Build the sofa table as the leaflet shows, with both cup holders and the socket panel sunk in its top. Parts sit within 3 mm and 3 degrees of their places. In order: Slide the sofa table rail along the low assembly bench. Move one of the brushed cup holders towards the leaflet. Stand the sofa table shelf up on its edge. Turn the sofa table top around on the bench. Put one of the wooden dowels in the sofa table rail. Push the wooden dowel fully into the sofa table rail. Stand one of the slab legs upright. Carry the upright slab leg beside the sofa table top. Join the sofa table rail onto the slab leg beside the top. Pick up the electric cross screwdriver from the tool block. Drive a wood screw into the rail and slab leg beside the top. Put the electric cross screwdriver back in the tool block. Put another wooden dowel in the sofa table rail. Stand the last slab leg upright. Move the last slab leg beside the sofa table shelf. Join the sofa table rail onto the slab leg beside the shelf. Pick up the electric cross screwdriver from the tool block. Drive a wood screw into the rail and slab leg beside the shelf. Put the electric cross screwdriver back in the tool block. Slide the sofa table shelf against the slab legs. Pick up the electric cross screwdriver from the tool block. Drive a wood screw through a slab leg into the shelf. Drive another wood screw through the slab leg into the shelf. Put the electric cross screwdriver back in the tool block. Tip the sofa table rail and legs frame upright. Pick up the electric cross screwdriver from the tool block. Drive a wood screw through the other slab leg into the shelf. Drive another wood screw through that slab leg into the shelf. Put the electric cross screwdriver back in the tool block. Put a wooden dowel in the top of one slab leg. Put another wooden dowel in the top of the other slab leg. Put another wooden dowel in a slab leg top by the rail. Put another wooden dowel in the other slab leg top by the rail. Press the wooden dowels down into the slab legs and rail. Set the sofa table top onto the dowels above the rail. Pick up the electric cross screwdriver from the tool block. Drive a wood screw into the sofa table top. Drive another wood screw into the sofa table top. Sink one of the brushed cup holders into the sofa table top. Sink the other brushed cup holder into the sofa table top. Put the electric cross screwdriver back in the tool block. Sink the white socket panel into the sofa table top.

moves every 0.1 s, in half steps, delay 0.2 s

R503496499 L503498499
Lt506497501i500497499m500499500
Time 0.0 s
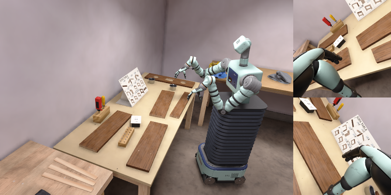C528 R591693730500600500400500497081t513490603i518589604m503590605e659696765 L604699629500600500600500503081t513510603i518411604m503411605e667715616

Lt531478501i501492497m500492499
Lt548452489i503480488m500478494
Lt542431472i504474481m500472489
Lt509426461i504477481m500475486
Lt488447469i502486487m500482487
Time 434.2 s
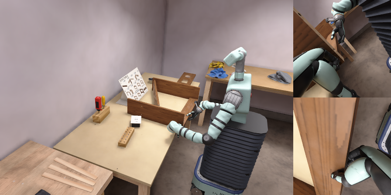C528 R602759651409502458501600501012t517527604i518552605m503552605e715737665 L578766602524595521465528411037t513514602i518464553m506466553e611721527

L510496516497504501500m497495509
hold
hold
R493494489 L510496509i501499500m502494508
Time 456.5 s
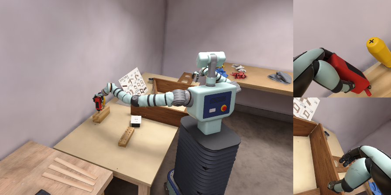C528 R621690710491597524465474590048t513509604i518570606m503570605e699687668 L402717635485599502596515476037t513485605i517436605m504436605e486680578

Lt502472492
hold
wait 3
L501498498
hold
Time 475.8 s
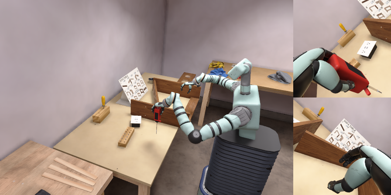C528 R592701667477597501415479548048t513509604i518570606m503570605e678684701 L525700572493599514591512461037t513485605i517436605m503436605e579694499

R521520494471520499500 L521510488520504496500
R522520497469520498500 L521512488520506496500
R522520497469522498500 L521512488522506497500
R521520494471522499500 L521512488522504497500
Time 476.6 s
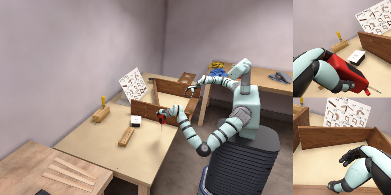C528 R601711664473590465435510576048t513509604i518570606m503570605e688687702 L534707568501589545589519459037t512485605i517436605m503436605e591708486

R523522495469520498500 L521516488522504497500
R523522495471520499500 L521518488522506497500
R521522494471520499500 L520518490520506496500
R521522494471522499500e530524493 L520518490520504496500
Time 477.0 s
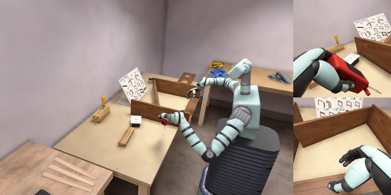C528 R605716662466579449449530581048t513509604i518570606m503570605e695689702 L538711566506580559588523459037t512485605i517436605m503436605e599716483

R523522495471522499500 L522520490523504495500
R523522493469520498500 L523520488522506497500e542538507
R521524492469520498500 L521522488520506496500e539538509
R521524494471522499500 L520524490520504496500e538532506
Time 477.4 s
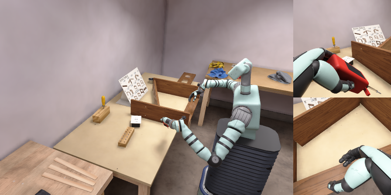C528 R609721661458567439462549579048t513509604i518570606m503570605e703693700 L543716564511569571588527460037t512485604i517436605m503436605e608723481

R521522494471522499500 L520524490522504497500
R523522493471520499500 L520524490522506497500
R523522493471520499500 L522524490523506495500
R521522492471522499500 L522526490523504495500
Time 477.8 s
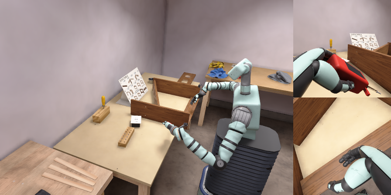C528 R613727659447552433475567570048t513509604i518570606m503570605e710697698 L547722562515556581587531462037t512485604i517436605m503436605e618731482

R522524490469522498500 L520528490520504496500
R521524492471520499500 L520528490520506496500
R521522492471520499500 L522528490522506497500
R522522490471520499500 L522528490522504497500
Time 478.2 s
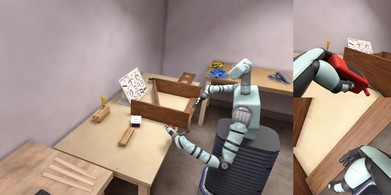C528 R617731658438538432486580558048t513509604i518570606m503570605e719702694 L551727561520543588587534464037t512485604i517436605m503436605e627737485

R524524491471522499500e536534466 L521528492520506496500
R522522490471522499500 L520530492521506494500
R522522490469520498500 L520530490523504495500
R522522490469520498500 L520530490522506497500
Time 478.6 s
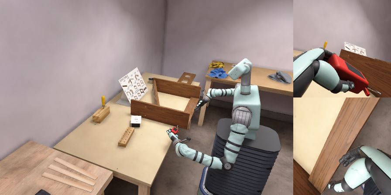C528 R622737656426521437495593537048t513509604i518570606m503570605e727708687 L557735559525526593586538466037t511485604i517436605m503436605e634741490

R520524490471520499500 L520532492520506496500
R518528491473520500500 L516534495520504496500
R515534492475518500500 L509538497518504497500
R506542496479514500500 L500542500513504498500t504472491i500510498
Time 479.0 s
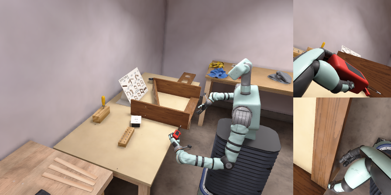C528 R626743654416508446500599515048t513509604i518570606m503570605e735714680 L561742557529509595586540470037t511485604i517436605m503436605e638744495

R496550501485510499500 L490544505509504497500
R488550505492506499500 L485540508505502497500
R484544505496504499500e480528483 L483532507503500499500
R485530508e481524488 L487520506
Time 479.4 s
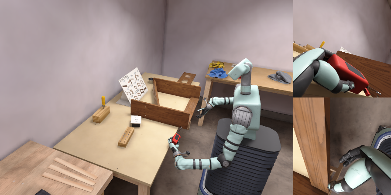C528 R626753654411501454501600500048t513509604i518570606m503570605e738720672 L560752557532499595586542472037t512485604i517436605m503436605e635745501

R490516505e484514497 L492508504e483498520
R495506503 L497502501
hold
hold
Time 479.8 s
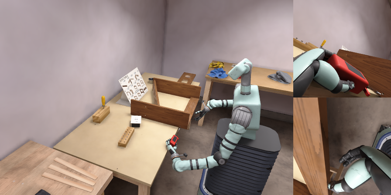C528 R622759656411501455501600499048t513509604i518570606m503570605e734724670 L557757559532498595586542472037t512485604i517436605m503436605e630744505

hold
R496496501 L501496498
R488496505 Lt504471491
R480496510
R473496512
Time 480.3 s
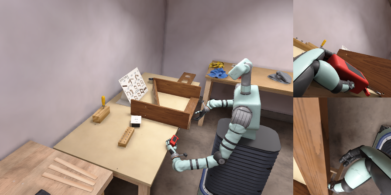C528 R622760656411501455501600499048t513509604i518570606m503570605e733725670 L557757559532499595587541472037t512485604i517436605m503436605e630744506

R468496513
R470496514
R477496512502500501500 L503496499502500501500
R487496506
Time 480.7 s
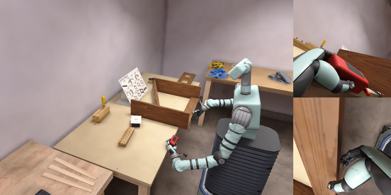C528 R616759658411501455501600499048t513509604i518570606m503570605e728726672 L557757559532499595587541472037t512485604i517436605m503436605e630744506

R495496503
hold
hold
Rt500504500i500498499m500497500
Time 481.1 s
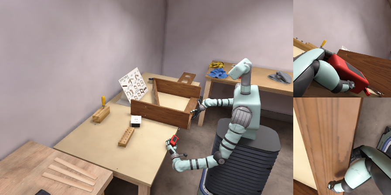C528 R612759660411501454501600500048t513509604i518570606m503570605e724726674 L557757559532498595586542472037t512485604i517436605m503436605e630744506

Rt500506500i500496499m500495500
Ri500495500
Rt500504500i500495500m500495500
Rt500504500i500495500m500495500
Ri500495500m500495500
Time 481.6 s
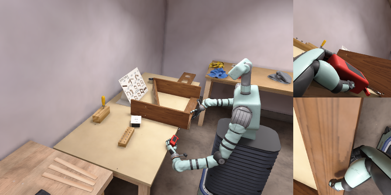C528 R612759660411501455501600500039t513514604i518565605m503566605e724726674 L557757559532498595586542472037t512485604i517436605m503436605e630744506

Rt500504500i500496500m500495500
Ri500496500m500495500
Rt500504500i500496500m500495500
Rt500504500i500496500m500495500
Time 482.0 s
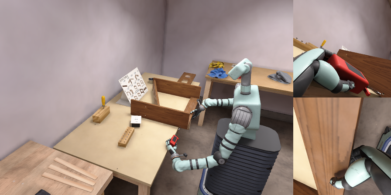C528 R612759660411501455501600500029t513518604i518560605m503559605e724726674 L557757559532498595586542472037t512485604i517436605m503436605e630744506

Rt500504500i500496500m500495500
Rt500504500i500496500m500495500
Rt500504500i500496500m500497500
Rt500504500i500496500m500501500
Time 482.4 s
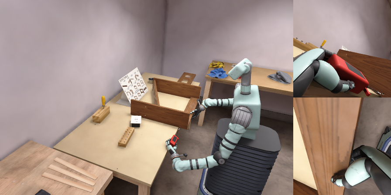C528 R612759660411501455501600500019t513522604i518555605m503554605e724726674 L557757559532498595586542472037t512485604i517436605m503436605e630744506

Rt500501500i499500500m500499499
Rt501517494i499490496m500492497
Rt504532484i499479490m501486494
Rt506541475i499472485m501483492
hold
Ri499472485m500483491
hold
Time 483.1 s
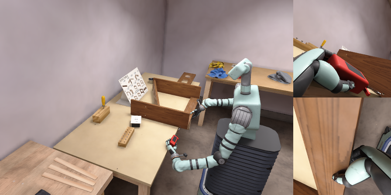C528 R612759660411501455501600500012t513527604i518552605m505552605e724726674 L557757559532498595586542472037t512485604i517436605m503436605e630744506

hold
hold
L503496503
L504494506
L507494511
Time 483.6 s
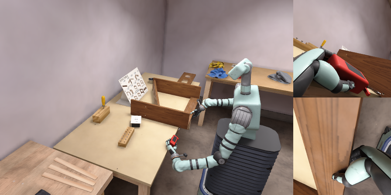C528 R612759660411501455501600500012t514527604i518551605m508552605e724726674 L557757559532498595586542472037t512485604i517436605m503436605e630744506

L508494513
L506494513502498501500
L506494508
hold
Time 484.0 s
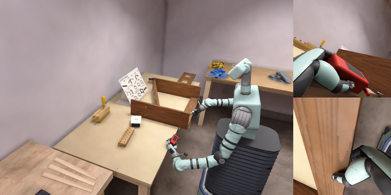C528 R612759660411501455501600500012t514527604i518551605m508552605e724726674 L558757561532498595586542472037t512485604i517436605m503436605e631745507

Rt506540474i498473485m496482491 L502496501
hold
hold
L504496501
L505496504503500499500
